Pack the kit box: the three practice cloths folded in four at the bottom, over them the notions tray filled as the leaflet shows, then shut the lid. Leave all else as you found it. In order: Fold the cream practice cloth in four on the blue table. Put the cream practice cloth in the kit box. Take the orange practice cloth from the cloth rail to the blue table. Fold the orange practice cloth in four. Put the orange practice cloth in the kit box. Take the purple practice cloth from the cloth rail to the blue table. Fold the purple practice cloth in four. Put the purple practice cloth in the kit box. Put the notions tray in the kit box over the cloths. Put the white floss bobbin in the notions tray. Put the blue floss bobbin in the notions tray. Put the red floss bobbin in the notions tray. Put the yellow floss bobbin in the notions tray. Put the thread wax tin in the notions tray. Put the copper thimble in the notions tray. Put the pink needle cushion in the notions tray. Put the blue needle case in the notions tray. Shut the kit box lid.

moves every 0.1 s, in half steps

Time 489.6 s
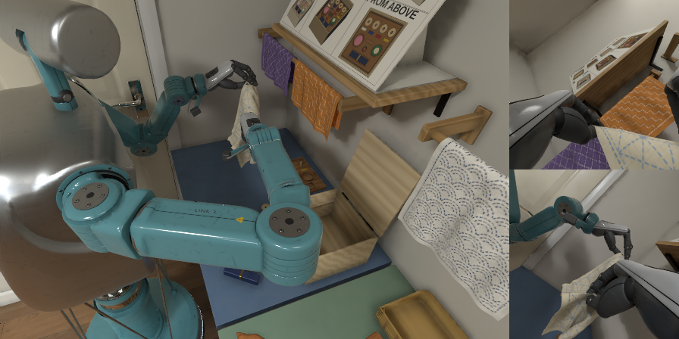C542 R497629430493587549487450586000t516546621i521557624m504554623e514593315 L501601459589542520459591492000t513454623i522450626m504450626e405659466

hold
hold
hold
hold
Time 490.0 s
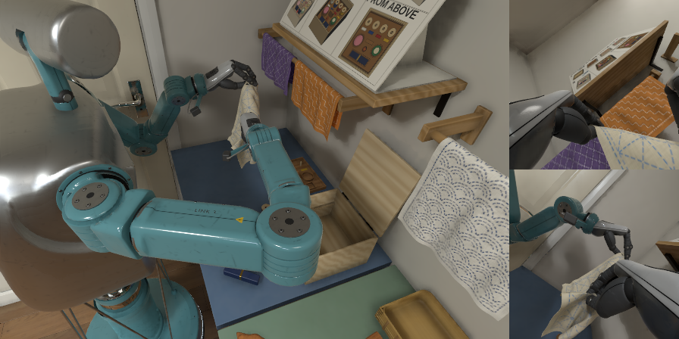C542 R497629430493587549487450586000t516546621i521557624m504554623e514593315 L501601459589542519459591492000t513454623i522450626m504450626e405659466

hold
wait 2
Rt504523488i499480491m500493497
Rt501506496i499492496m500502499
Rt501486502i501507500m500512501
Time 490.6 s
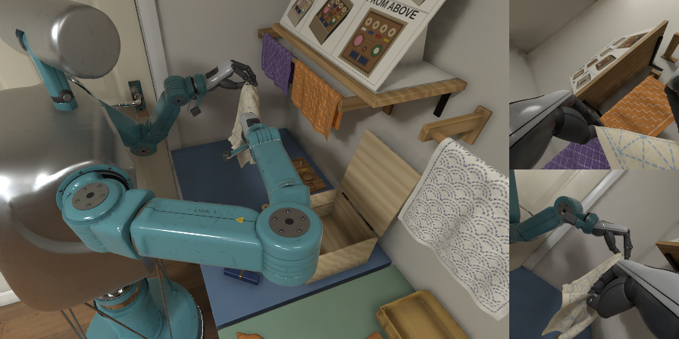C542 R497629430493587549487450586000t514546621i518557624m504554623e514593315 L501601459589542519459591492000t513454623i522450626m504450626e405659466

Rt501479503i503512501m500516502
Rt501477504i502514502m500514503
Rt500488502i501507501m500506501
Rm500501500
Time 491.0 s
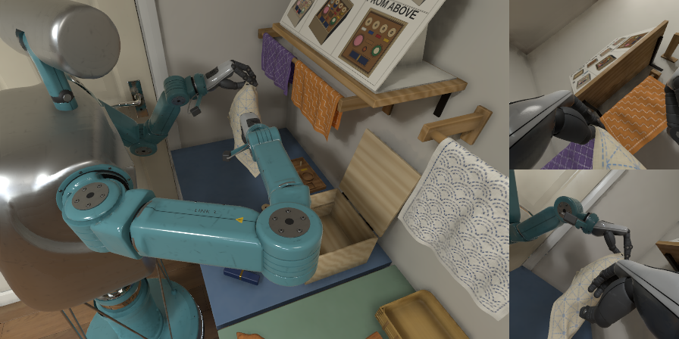C542 R497629430493587549487450586031t515524625i521570626m504570626e514593315 L501601459589542519459591492000t513454623i522450626m504450626e405659466

Rt500501500
hold
hold
hold
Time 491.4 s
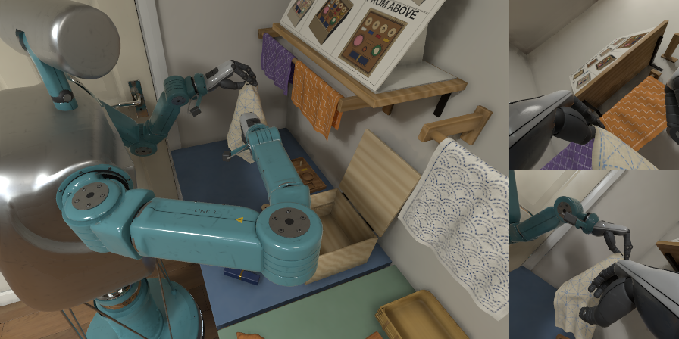C542 R497629430493587549487450586030t516525625i521570625m504570625e514593315 L501601459589542519459591492000t513454623i522450626m504450626e405659466

hold
hold
hold
hold
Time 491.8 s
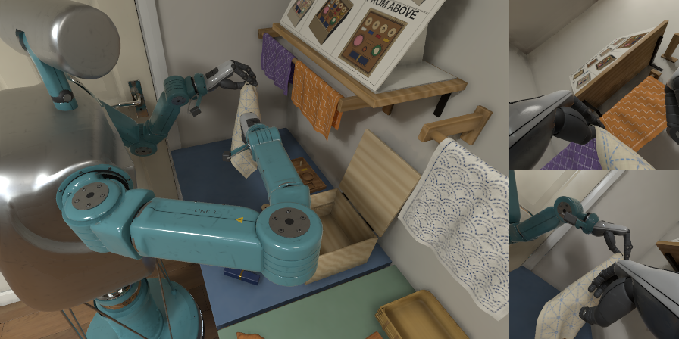C542 R497629430493587549487450586030t516525625i521570625m504570625e514593315 L501601459589542519459591492000t513454623i522450626m504450626e405659466

hold
hold
hold
R501502496501504504500t500499500
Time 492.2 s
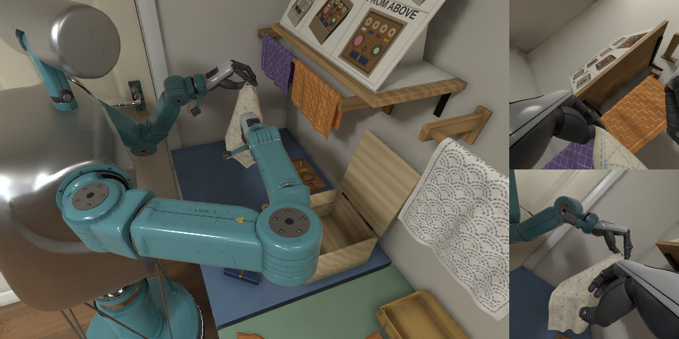C542 R497629430493587549487450586030t516525625i521570625m504570625e514593315 L501601459589542519459591492000t513454623i522450626m504450626e405659466

R502502491504508507500t500498500i500501500m500502500
R503504487507510513500
R503504485507512515500t500498500i500502500m500502500
R503506483507514515500t500498500i500502500m500502500
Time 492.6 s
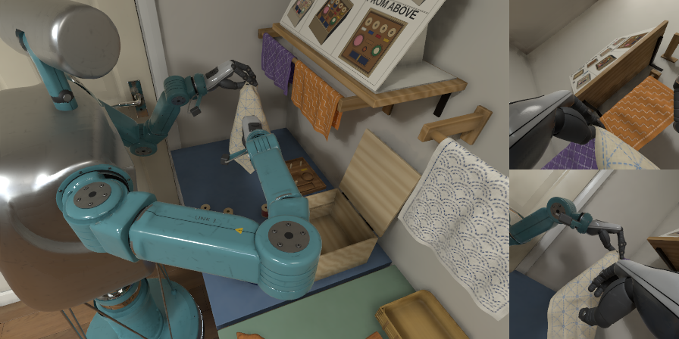C542 R498630427490584553497446584033t515523625i521571625m504571625e514597310 L501601459589542519459591492000t513454623i522450626m504450626e405659466

R504506483507516515500t500498500i500502500
R503506485508516517500t500498500i500502500m500502500
R503506485508516517500t500498500i500502500
R504506483507514515500t500498500i500502500m500502500
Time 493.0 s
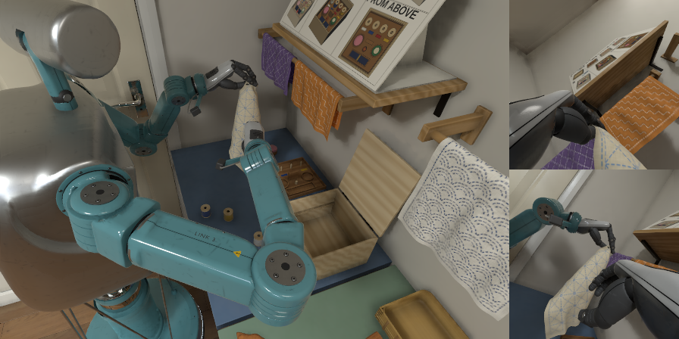C542 R498631424487580559513442581038t515521625i521574625m504574625e511606305 L501601459589542519459591492000t513454623i522450626m504450626e405659466

R504506483507514515500t500498500
R503506483509514514500t500497500i500502500m500502500
R501506485510516516500
R503506485508516517500t500497500i500502500m500502500
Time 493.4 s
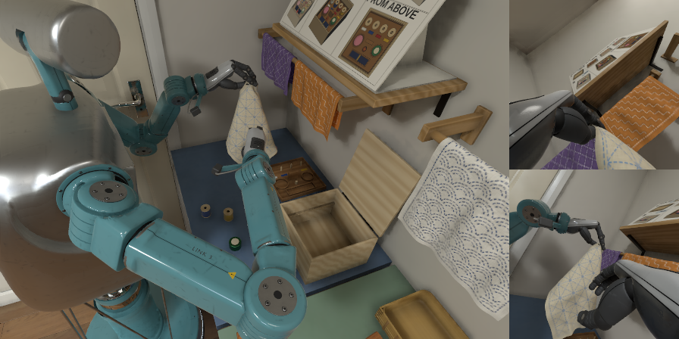C542 R499632421485574565528440575043t515518625i522576626m504576625e507614299 L501601459589542519459591492000t513454623i522450626m504450626e405659466

R503506483507514515500i500502500m500502500
R503506483507514515500t500498500i500503500m500503500
R501506485507514515500t500498500
R503506487507512513500
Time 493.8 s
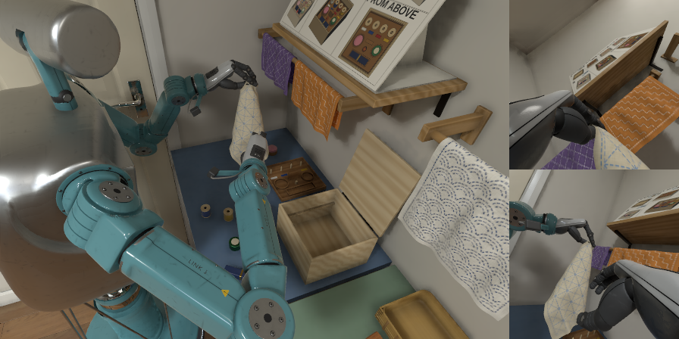C542 R499633418484569571542440568048t515515625i522579626m504579625e503621295 L501601459589542519459591492000t513454623i522450626m504450626e405659466

R502504491504508509500
hold
hold
hold
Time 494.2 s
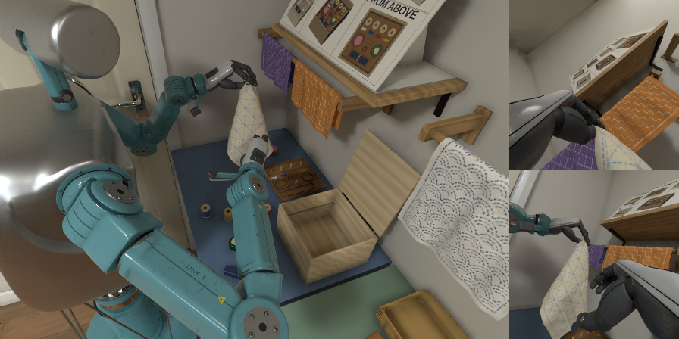C542 R499633417483567572547441565049t515515625i522579626m504579625e501623294 L501601459589542519459591492000t513454623i522450626m504450626e405659466

hold
hold
hold
hold
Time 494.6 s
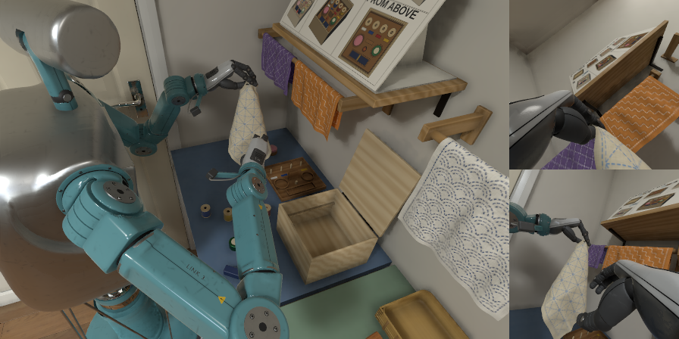C542 R499633417483567572547441566049t515515625i522579626m504579625e501623294 L501601459589542519459591492000t513454623i522450626m504450626e405659466

hold
hold
hold
hold
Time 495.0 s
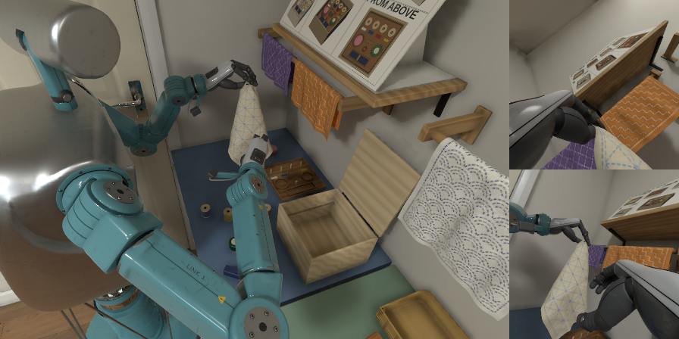C542 R499633417483567572547441566049t515515625i522579626m504579625e501623294 L501601459589542519459591491000t513454623i522450626m504450626e405659466

hold
hold
hold
hold
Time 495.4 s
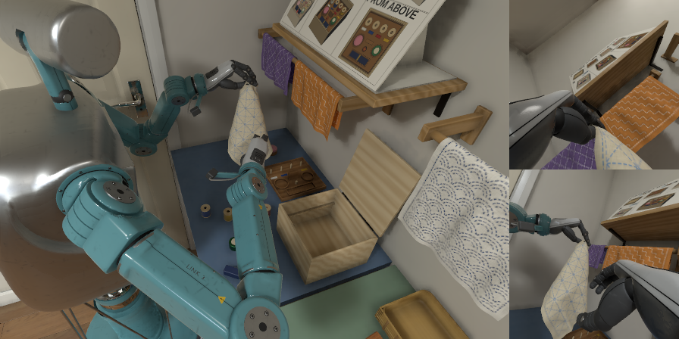C542 R499633417483567572547441566049t515515625i522579626m504579625e501623294 L501601459589542519459591492000t513454623i522450626m504450626e405659466

hold
hold
hold
hold
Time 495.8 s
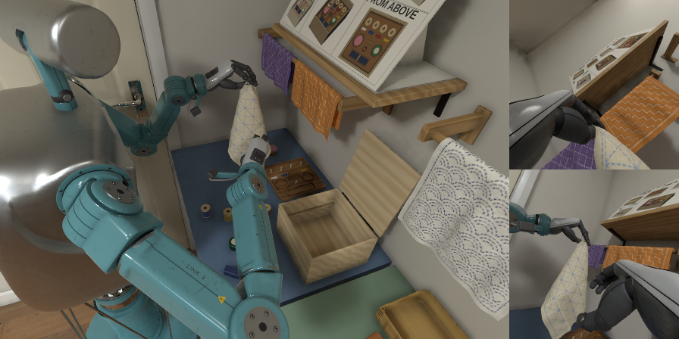C542 R499633417483567572547441566049t515515625i522579626m504579625e501623294 L501601459589542519459591492000t513454623i522450626m504450626e405659466

hold
hold
hold
hold
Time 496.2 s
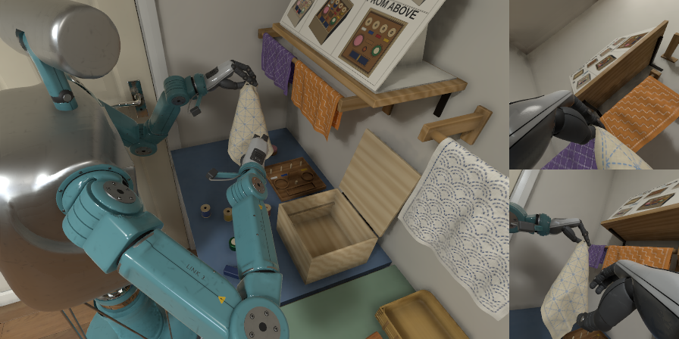C542 R499633417483567572547441566049t515515625i522579626m504579625e501623294 L501601459589542519459591492000t513454623i522450626m504450626e405659466

hold
hold
hold
hold
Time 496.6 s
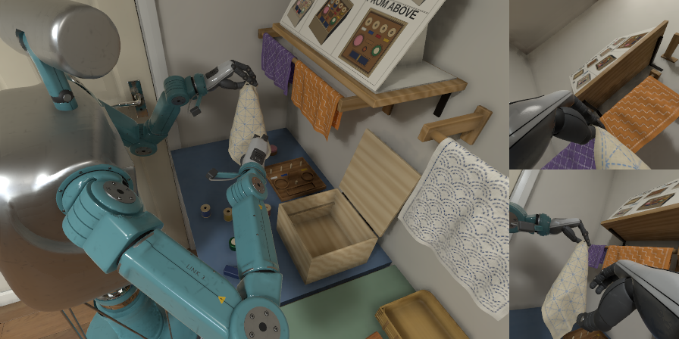C542 R499633417483567572547441566049t515515625i522579626m504579625e501623294 L501601459589542519459591492000t513454623i522450626m504450626e405659466

hold
hold
hold
hold
